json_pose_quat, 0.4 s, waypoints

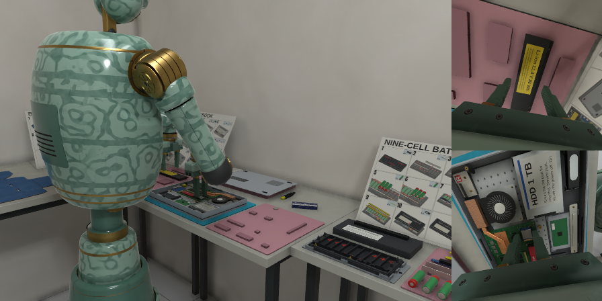R 352 -47 40, 1 -1 -100, -100 2 -1, 25. L 469 289 51, 0 0 -100, 100 0 0, 63. Base. Camera -538 -1046 506, 70 68 -22, 70 -71 1
{"right": {"position": [0.352, -0.047, 0.040], "rotation": [0.001, 0.699, -0.715, 0.005], "gripper": 0.025}, "left": {"position": [0.469, 0.289, 0.051], "rotation": [0.002, 0.706, 0.708, -0.001], "gripper": 0.063}, "base": [0.000, 0.000, 0.000]}

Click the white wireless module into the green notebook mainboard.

{"right": {"position": [0.352, -0.049, 0.038], "gripper": 0.000}}
